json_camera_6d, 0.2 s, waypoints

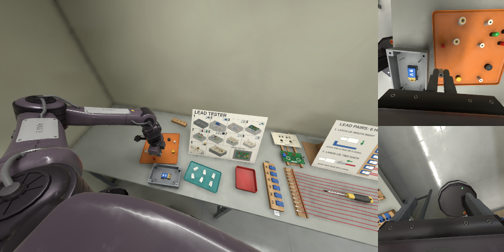R 446 525 331, 0 66 75, -49 65 -57, 110. L -171 159 735, 0 66 75, 13 -75 65, 11. Base. Head 23 49. Camera 757, 0 -66 -75
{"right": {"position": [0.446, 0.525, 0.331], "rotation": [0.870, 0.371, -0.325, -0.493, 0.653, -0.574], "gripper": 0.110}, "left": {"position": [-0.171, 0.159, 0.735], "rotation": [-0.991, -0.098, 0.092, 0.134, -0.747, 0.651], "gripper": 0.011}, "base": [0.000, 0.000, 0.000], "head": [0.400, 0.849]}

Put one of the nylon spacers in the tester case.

{"right": {"position": [0.446, 0.525, 0.331], "rotation": [0.870, 0.371, -0.325, -0.493, 0.653, -0.575], "gripper": 0.110}, "left": {"position": [-0.181, 0.197, 0.702], "rotation": [-0.989, -0.106, 0.099, 0.145, -0.744, 0.653], "gripper": 0.006}, "base": [0.000, 0.000, 0.000], "head": [0.395, 0.849]}
